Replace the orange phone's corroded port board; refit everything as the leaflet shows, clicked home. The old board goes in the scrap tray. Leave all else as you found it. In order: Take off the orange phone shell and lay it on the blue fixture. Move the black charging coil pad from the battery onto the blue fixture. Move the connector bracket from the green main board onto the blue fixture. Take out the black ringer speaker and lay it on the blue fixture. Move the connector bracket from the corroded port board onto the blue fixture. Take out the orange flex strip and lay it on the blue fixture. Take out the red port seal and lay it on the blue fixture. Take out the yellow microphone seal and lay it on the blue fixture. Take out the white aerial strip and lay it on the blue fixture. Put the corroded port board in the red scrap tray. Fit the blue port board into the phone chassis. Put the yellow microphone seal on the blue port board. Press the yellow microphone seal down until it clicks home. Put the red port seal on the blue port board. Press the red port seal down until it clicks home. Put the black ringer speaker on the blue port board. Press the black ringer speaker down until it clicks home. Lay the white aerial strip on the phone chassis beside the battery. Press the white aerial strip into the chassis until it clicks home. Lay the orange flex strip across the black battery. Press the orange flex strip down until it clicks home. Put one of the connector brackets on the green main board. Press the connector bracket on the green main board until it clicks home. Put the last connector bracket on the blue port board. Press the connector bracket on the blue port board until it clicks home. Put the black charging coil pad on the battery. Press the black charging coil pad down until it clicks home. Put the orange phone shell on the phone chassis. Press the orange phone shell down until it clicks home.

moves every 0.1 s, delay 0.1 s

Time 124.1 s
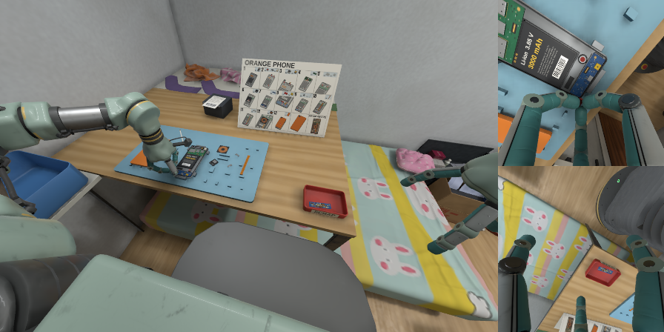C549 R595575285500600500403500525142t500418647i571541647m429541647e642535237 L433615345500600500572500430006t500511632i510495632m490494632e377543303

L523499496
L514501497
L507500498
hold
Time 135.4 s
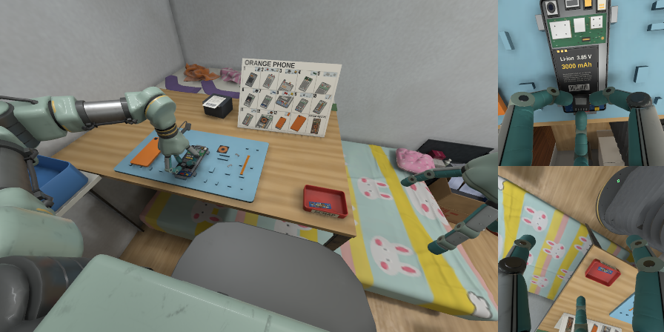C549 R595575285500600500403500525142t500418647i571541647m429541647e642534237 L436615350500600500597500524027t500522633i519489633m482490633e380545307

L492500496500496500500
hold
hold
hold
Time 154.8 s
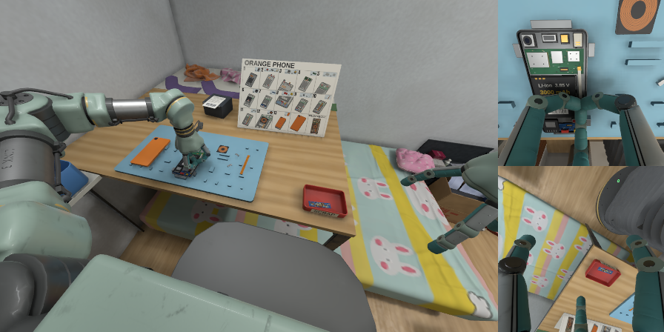C549 R595575286500600500403500525142t500418647i571541647m429541647e642534238 L449618359500600501597499526000t500506631i505496632m493496631e392546319

L499499499m510506494
L499494498
L499492498
Lt500497498i495504497m505503497
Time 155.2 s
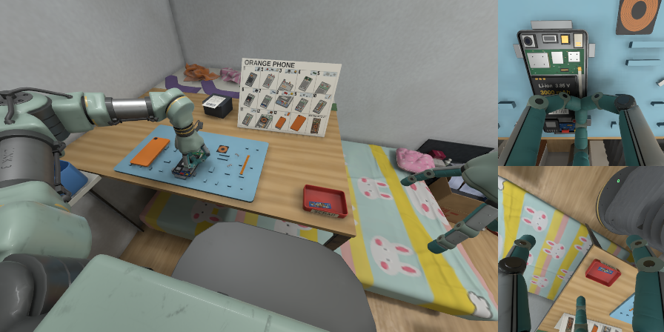C549 R595575286500600500403500525142t500418647i571541647m429541647e642534238 L449618358500600500597500526000t500507632i505497633m494497632e392545318

L500494498t500498499i497502498m503502499
Lm503502498
Lt500498498
Lt500498498
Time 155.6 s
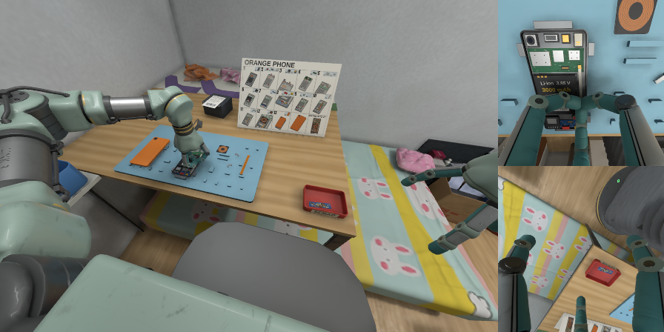C549 R595575285500600500403500525142t500418647i571541647m429541647e642534237 L449616358500600500597500526000t500508633i506496633m493497633e391545318

Li496501497
L500498500500499500500t500499498i497501497m502501498
L502496500500497500500t500503499i502498498m498498499
L505495501500491500500t500508500i507495499m493496500
L509494501500485500500t500509500i509494500m492495500
L515494503500473500500i507496501
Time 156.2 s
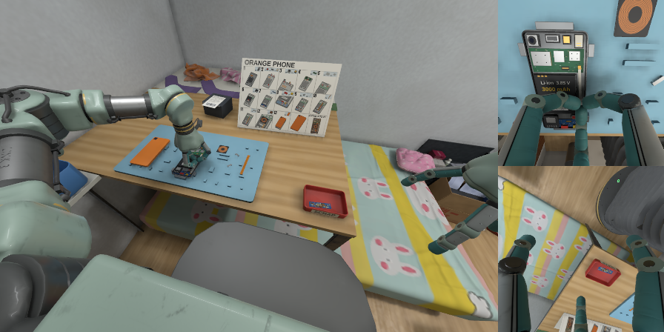C549 R595575285500600500403500525142t500418647i571541647m429541647e642534237 L450616358500600500595500532011t500514632i511493632m488494632e392544319

L522495505500460500500t500503500
L529496507500447500500
L535496509500436501500
L539497510500430501500t500499500i500501500m501500500
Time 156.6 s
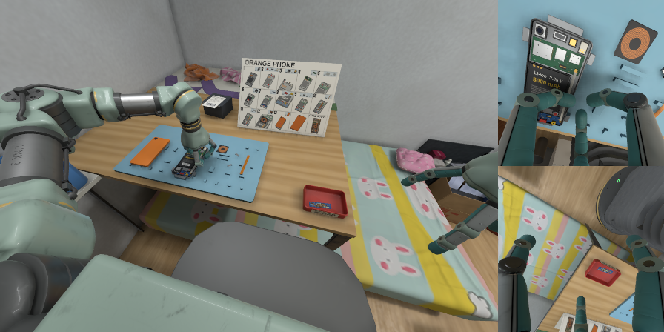C549 R595575285500600500403500525142t500418647i571541647m429541647e642534237 L459614360500600500564500577019t500518632i514491633m485492632e398546323

L541497510500426500500
L542498510500424500500
L542499510501423500500
L542499510501423500500
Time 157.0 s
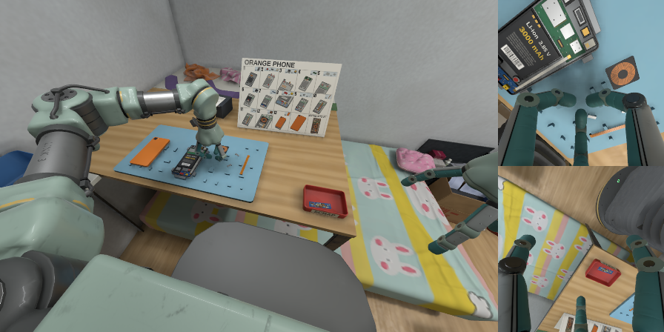C549 R594575285500600500403500525142t500418647i571541647m429541647e642534237 L470614363500600500502500600017t500517632i515492633m486492632e408549329

L542500510501423500500
L542500510500423500500
L542501510500423500500
L542501510500423500500
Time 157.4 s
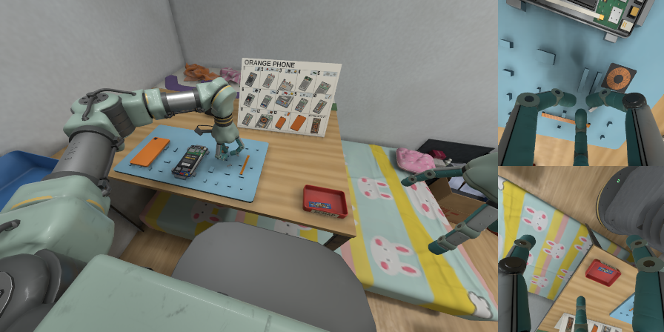C549 R594575285500600500403500525142t500418647i571541647m429541647e642534237 L482614367500600500430500572017t500517632i515492633m486492632e420554334

L541502510500424500500
L538502509501430500500
L533502507501440500500
L525502505501453500500
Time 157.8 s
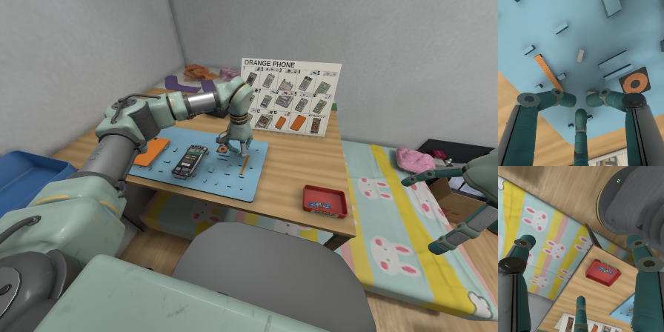C549 R594575285500600500403500525142t500418647i571541647m429541647e642534237 L495615370500600500400500500017t500517632i514492633m486492632e432558337

L518503503500465500500
L511502502500477500500
hold
L502500500
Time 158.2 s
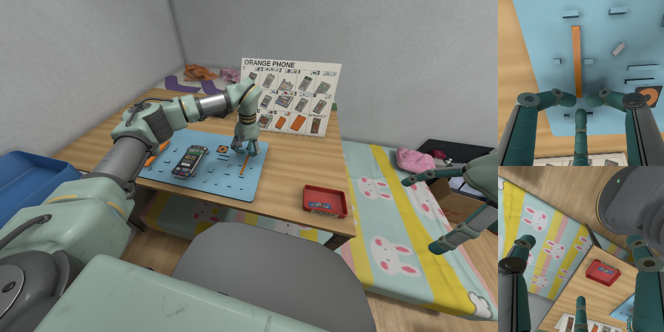C549 R594575285500600500403500525142t500418647i571541647m429541647e642534237 L499616371500600499403499475017t500517632i514492633m486492632e437561337

hold
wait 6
L498504499
L499509499500501500500
L499512498
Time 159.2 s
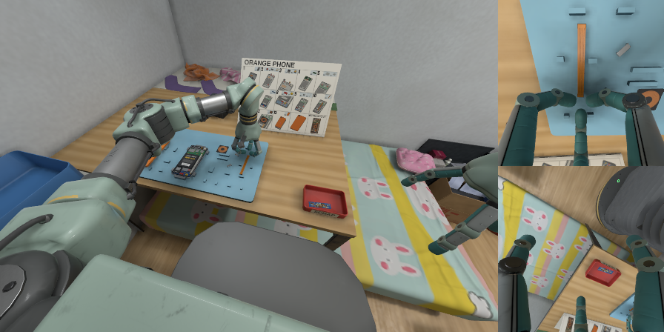C549 R594575285500600500403500525142t500418647i571541647m429541647e642534237 L499617371500600500403500474017t500517632i514492633m486492632e437562337

L499512499
L499509499
L499506499
hold
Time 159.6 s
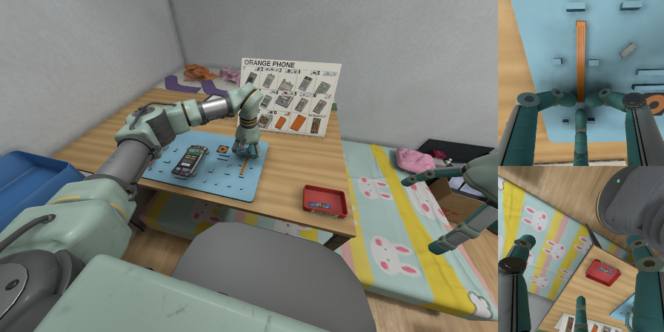C549 R594575285500600500403500525142t500418647i571541647m429541647e642534237 L499621371500600499403499475017t500517632i514492633m486492632e437564337

hold
hold
L499499499
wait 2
Lt500495500i495502500m504502500
hold
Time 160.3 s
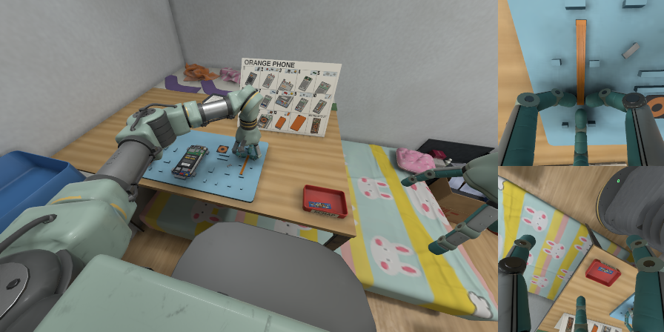C549 R594575285500600500403500525142t500418647i571541647m429541647e642534237 L499621371500600499403499475017t500516632i514492633m486492632e437564337

Li495502500m504502500
Lt500496500i495503500m504502500
Lt500501500i500501500m504502500
Lt500501500m504503500
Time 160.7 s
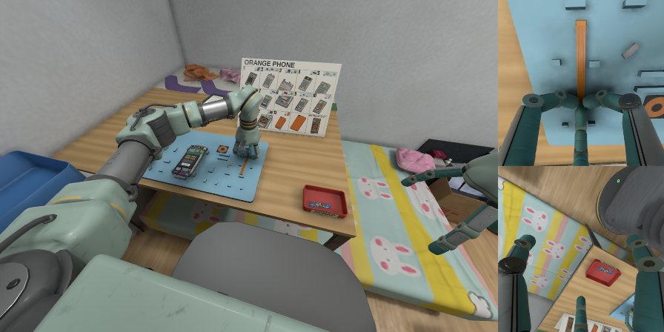C549 R594575285500600500403500525142t500418647i571541647m429541647e642534237 L499621371500600499403500475006t500512633i510494634m491495632e437564337

Lm504503500
Lm504503500
Lt500498499i497502498m502501498
Lt500497498i495502497m502501497
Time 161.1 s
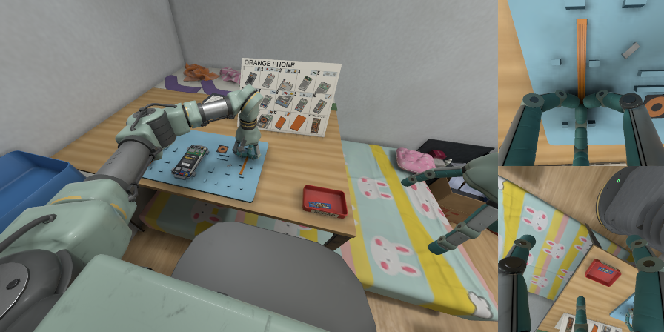C549 R594575285500600500403500525142t500418647i571541647m429541647e642534237 L499621371500600499403499475005t500513633i510494633m495497633e437564337

hold
Lt500497499
Li496503498m502501499
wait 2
L499498499
L499495499
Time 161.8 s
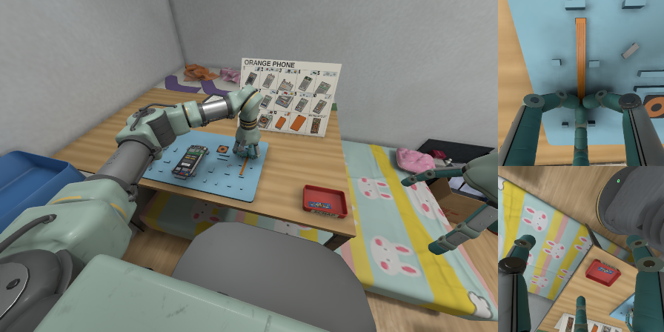C549 R594575285500600500403500525142t500418647i571541647m429541647e642534237 L499621371500600499403499475004t500512633i510494633m494496632e437564337

L498492499
L495488499
L486487499
L475487499
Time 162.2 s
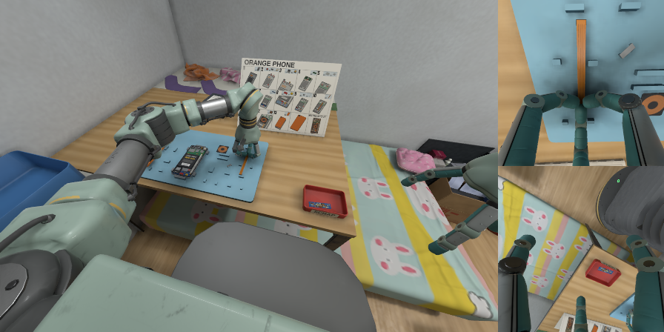C549 R594575285500600500403500525142t500418647i571541647m429541647e642534237 L498619371500600500403499475004t500512633i509494633m494497632e436562337

L457487500
L441487500
L427488500500499499500
L419490500
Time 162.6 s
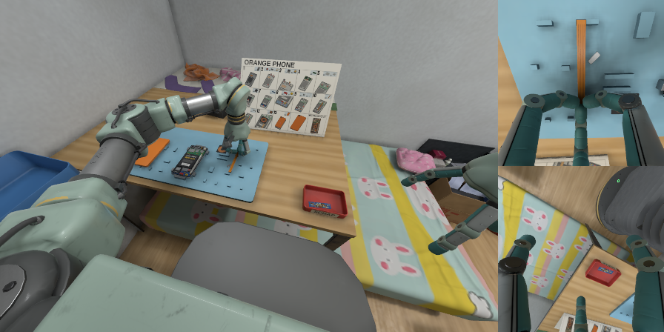C549 R594575285500600500403500525142t500418647i571541647m429541647e642534237 L483615371500600500403500475004t500512633i509494633m494497632e423560335

L415492499500498500500
L416494499
L425496499500498500500
L438498499
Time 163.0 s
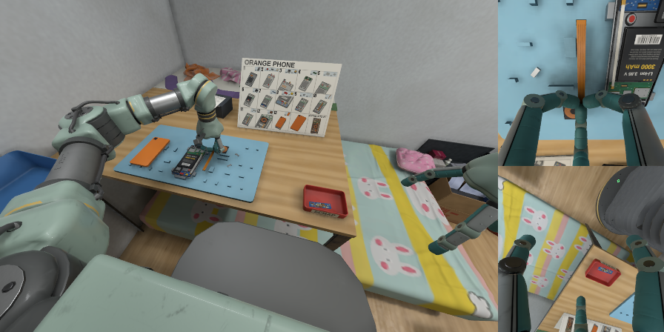C549 R594575285500600500403500525142t500418647i571541647m429541647e642534237 L459613371500600500404500473004t500512633i509494633m494497632e404558327

L454499499
L468500499t500497498i496504497m501500500
L481500499
L490500499500499501500
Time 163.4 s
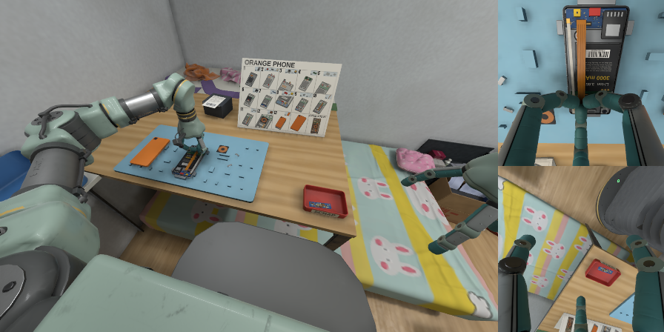C549 R595575285500600500403500525142t500418647i571541647m429541647e642534237 L447614371501600500404501472004t500512633i509494633m494496633e397558322

hold
hold
hold
hold
hold
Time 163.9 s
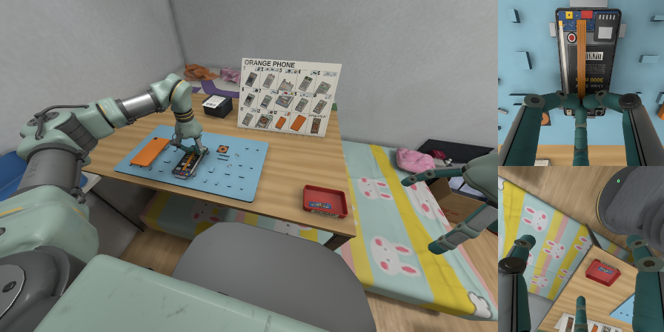C549 R594575285500600500403500525142t500418647i571541647m429541647e642534237 L446614371500600500404500472004t500512633i509494633m494496633e396558321

hold
L501498499
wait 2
L502503499500501500500
L502508498
L502510498
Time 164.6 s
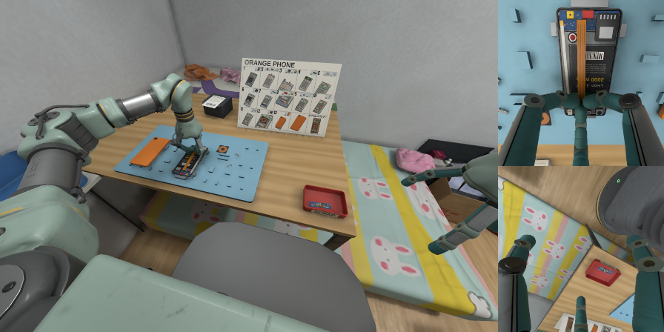C549 R595575285500600500403500525142t500418647i571541647m429541647e642534237 L447615371500600500404500472004t500512633i509494633m494496633e396558322

L501509498
L501506499
L500504499
L500503499i497503497m501501499
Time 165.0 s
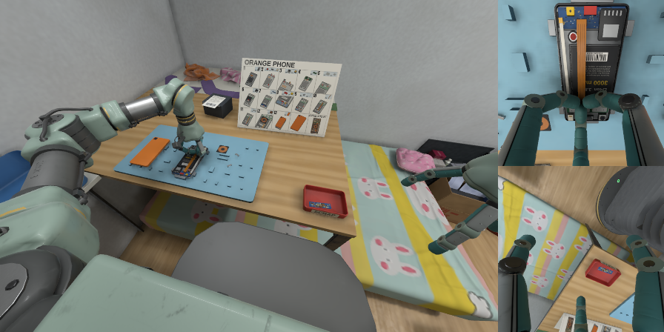C549 R595575285500600500403500525142t500418647i571541647m429541647e642534237 L447617371500600500404500472004t500512633i509495633m493496633e397559322

hold
Li496503497m502501498
hold
hold
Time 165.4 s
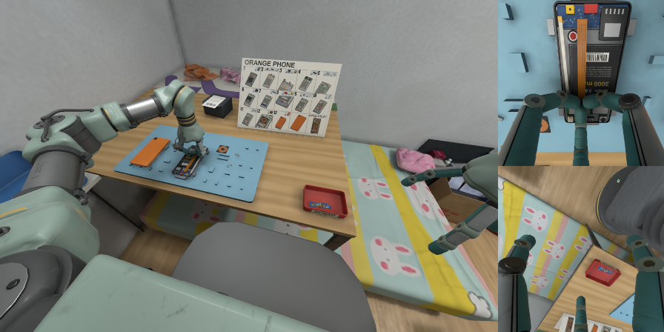C549 R595575285500600500403500525142t500418647i571541647m429541647e642534237 L447618371500600500404500472004t500512633i509495633m493496633e397560322

Lt500499499i498501498m501501499
Lt500500501i500501500m500500501
Lt500502500i501499500m499499500
Lt500503500i503498500m497498500
Lt500505500i504498500m496498500
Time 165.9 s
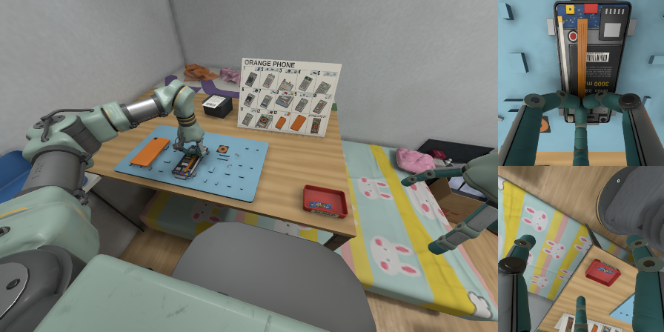C549 R595575285500600500403500525142t500418647i571541647m429541647e642534237 L447618371500600500404500472007t500514632i510494633m492495633e397560322

Lt500506500i505497500m492496500
Lt500505500
Lt500504500i503498500
hold
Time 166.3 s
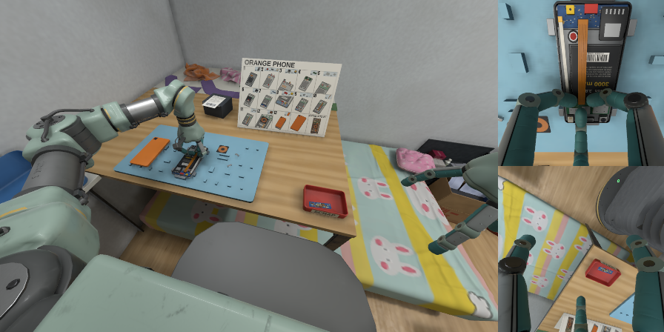C549 R595575285500600500403500525142t500418647i571541647m429541647e642534237 L447618371500600500404500472019t500519632i514492632m485492633e397560322

Lt500501500
Lt500499500
Lm500500499
L500498499
L500497499
L500494499
L500491499t500499500
L500491499
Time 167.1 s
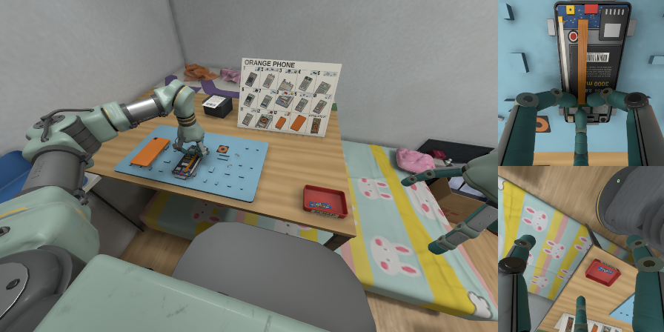C549 R595575285500600500403500525142t500418647i571541647m429541647e642534237 L447617371500600500404500472020t500519632i515491632m485491632e397559322

hold
hold
hold
hold
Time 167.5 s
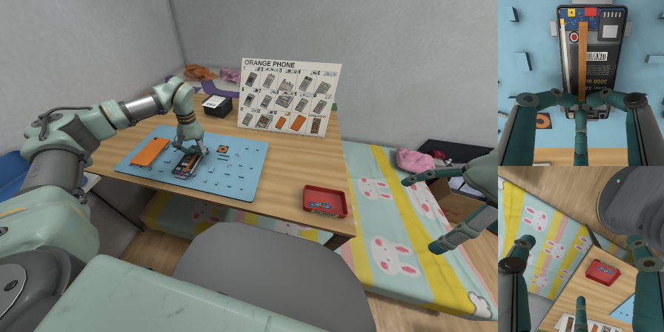C549 R594575285500600500403500525142t500418647i571541647m429541647e642534237 L447616371500600500404500472019t500518632i515491632m485491632e397559322

L499498497t500495500i496502500m504502500
L498497493
L496497488i496502500m504502500
L495498483t500496500i496503500m504502500
L493500478t500496500i496503500m504502500
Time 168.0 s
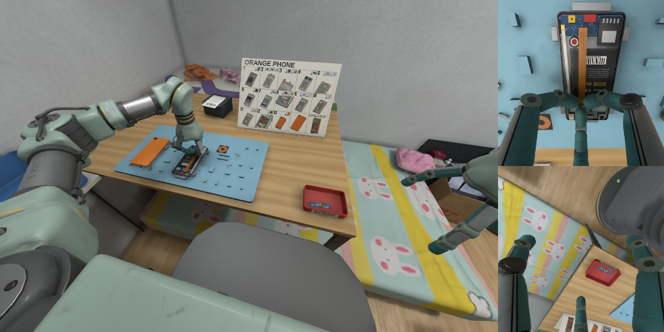C549 R594575285500600500403500525142t500418647i571541647m429541647e642534237 L447615368500600500404500472009t500512632i511494633m489494632e395558320

L493501475t500496500i496503500m504502500
L493502476t500496500i495502500m504503500
L494502479t500496500i495502500m504503500
L495502484t500496500i496502500m504503500
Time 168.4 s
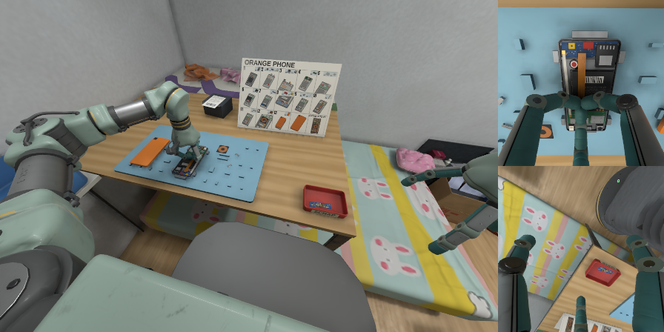C549 R595575285500600500403500525142t500418647i571541647m429541647e642534237 L445616362500600500404500472000t500508633i507496633m493496633e390559317

L497502489t500498499i497502498m503502498
L498503493t500497498i495503497m504502497
L499505496i495503496m505503496
L499506498
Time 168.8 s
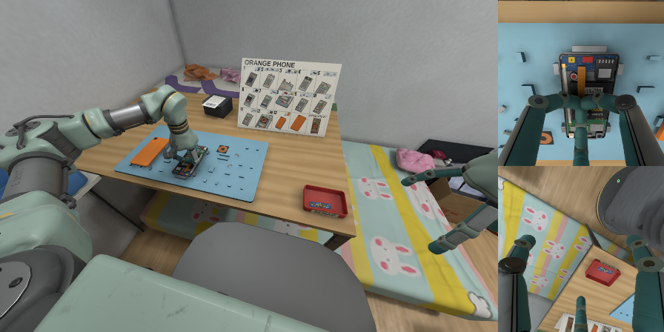C549 R595575285500600500403500525142t500418647i571541647m429541647e642534237 L444617359500600500404500472000t500507633i506496634m493496634e389560316

L499507498t500497498m505502497
L499509498
L499510498t500496498i494503496m506503496
L499510498t500493496i491505494m509505494
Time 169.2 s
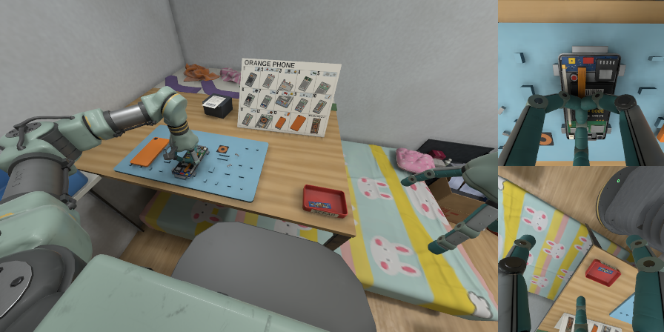C549 R595575285500600500403500525142t500418647i571541647m429541647e642534238 L444618359500600501404500472000t500507632i506497633m493497633e388560316

Lt500492495i489506492m511506492
L499505498
L498501498t500493496m511505493
L498497498
L498493498
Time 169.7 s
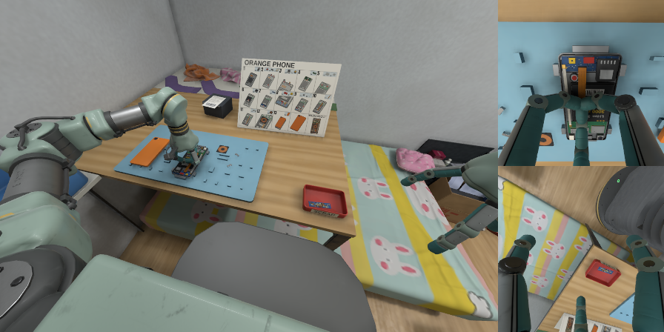C549 R594575286500600500403500525142t500418647i571541647m429541647e642534238 L444618360500600500404500472000t500506632i506497633m493497632e389560316

L499492498
hold
Lm511505492
hold
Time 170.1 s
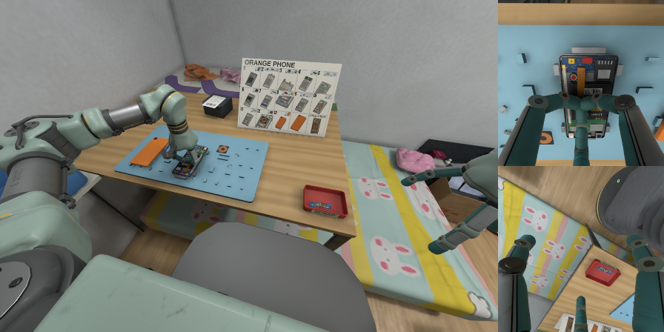C549 R595575285500600500403500525142t500418647i571541647m429541647e642534237 L444616359500600500404500472000t500506632i506496633m493497633e389559315

hold
Lt500495497i491505494m509504494
Lt500497498i494504496m506502496
L502497500500502500500t500501499i498501498m503500498
L505495501500504500500t500506500i504498499m497497499
L511493503500508500500t500509500i508495499m493495499
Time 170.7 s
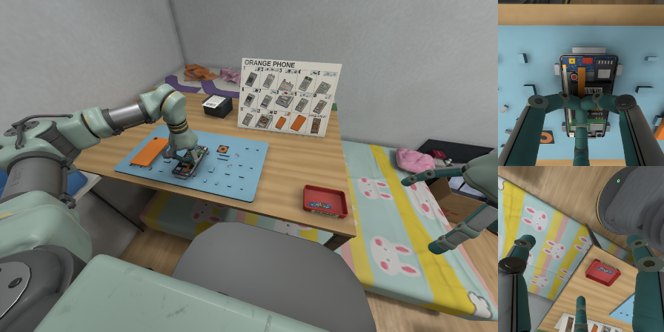C549 R595575285500600500403500525142t500418647i571541647m429541647e642534237 L444616359500600500404500474001t500509632i507496633m493496633e389559316

L518492505500513500500t500508500m493495500
L530492509500521500500
L542491513500529500500
L555492517500539500500
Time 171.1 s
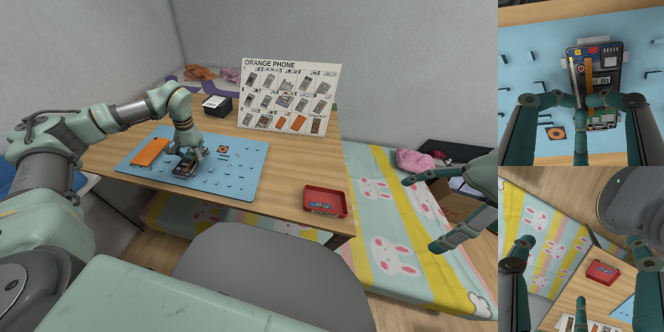C549 R595575285500600500403500525142t500418647i571541647m429541647e642534237 L452614361500600499400500491017t500516632i514491632m486492633e395558320

L566492520500546499500t500499500i500501500m500501500
L571493521500550499500
L571495522500550499500
L562496519501544500500
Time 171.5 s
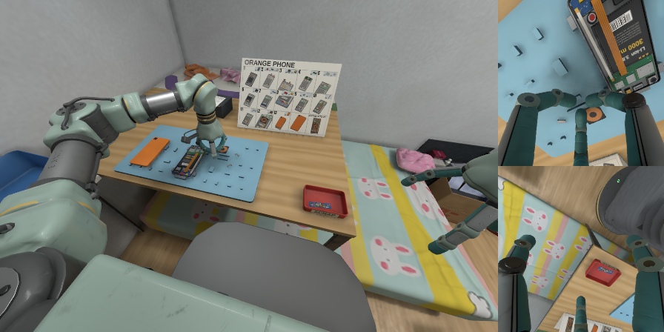C549 R595575285500600500403500525142t500418647i571541647m429541647e642534237 L471612368500600499407500538016t500516632i514492632m486492633e412555331

L551498515501536500500
L537500510501526500500
L525502507501518499500
L514502504500511499500
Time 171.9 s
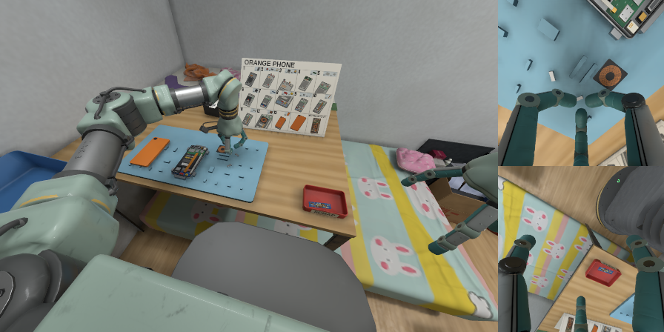C549 R594575285500600500403500525142t500418647i571541647m429541647e642534237 L485612372499600499425500566016t500515632i514492632m486492633e425553335

hold
hold
L500499499
hold
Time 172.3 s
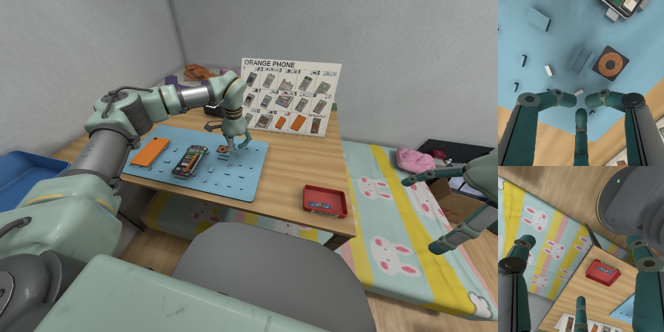C549 R594575285500600500403500525142t500418647i571541647m429541647e642534237 L487613373500600499428500570015t500515632i514492632m486492633e426553336

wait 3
L498499499
hold
hold
L498506499
L499513499
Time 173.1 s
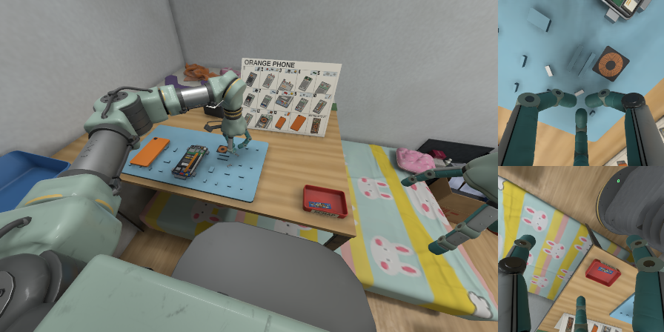C549 R594575285500600500403500525142t500418647i571541647m429541647e642534237 L486613373500600499428501570015t500515632i514492632m486492633e426553336

L499518499500499500500
L499519499
L499516500
L499513499
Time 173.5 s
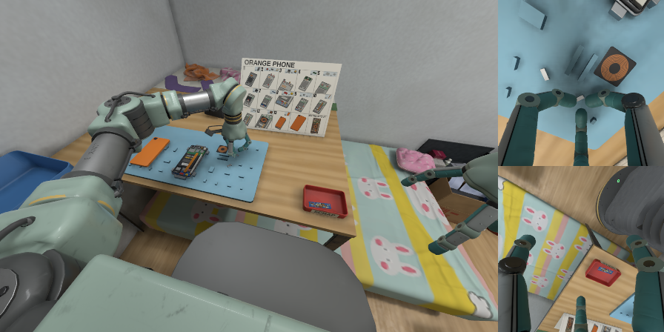C549 R594575285500600500403500525142t500418647i571541647m429541647e642534237 L486619373500600499428501569015t500515632i514492632m486492633e426557336

L499509499
L499505499501500500500
hold
L499501499
